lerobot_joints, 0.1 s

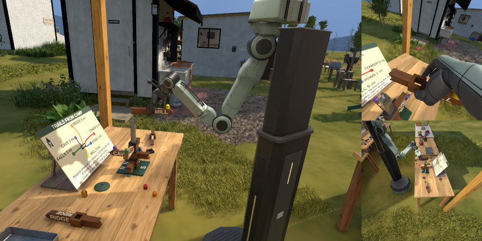R joints -49 14 118 -33 -98 69, 519 352 358, 22 35 -91, 89 -46 4, 22, tips 19 31 147, 19 91 149, 8 54 76, -14 51 67. Torso joints 760. Base. Camera -644 902 740, 79 -52 -33, -54 -84 5
{"j1.pos": -49.0, "j2.pos": 14.5, "j3.pos": 118.4, "j4.pos": -32.7, "j5.pos": -98.1, "j6.pos": 69.3, "grip.pos": 19, "thumb_x.pos": 19.4, "thumb_y.pos": 31.2, "thumb_z.pos": 147.3, "index_x.pos": 19.0, "index_y.pos": 90.7, "index_z.pos": 149.0, "middle_x.pos": 8.1, "middle_y.pos": 53.9, "middle_z.pos": 76.1, "ring_x.pos": -13.5, "ring_y.pos": 51.2, "ring_z.pos": 67.1, "t1.pos": 759.9, "forward.pos": 0.0, "left.pos": 0.0, "turn_left.pos": 0.0}

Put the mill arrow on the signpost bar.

{"j1.pos": -54.9, "j2.pos": 20.0, "j3.pos": 114.4, "j4.pos": -39.5, "j5.pos": -104.8, "j6.pos": 75.6, "grip.pos": 6, "thumb_x.pos": 25.6, "thumb_y.pos": 79.4, "thumb_z.pos": 124.9, "index_x.pos": 30.9, "index_y.pos": 30.3, "index_z.pos": 121.1, "middle_x.pos": 8.2, "middle_y.pos": 53.5, "middle_z.pos": 76.3, "ring_x.pos": -13.5, "ring_y.pos": 51.2, "ring_z.pos": 67.0, "t1.pos": 760.0, "forward.pos": 0.2, "left.pos": 0.0, "turn_left.pos": 0.0}
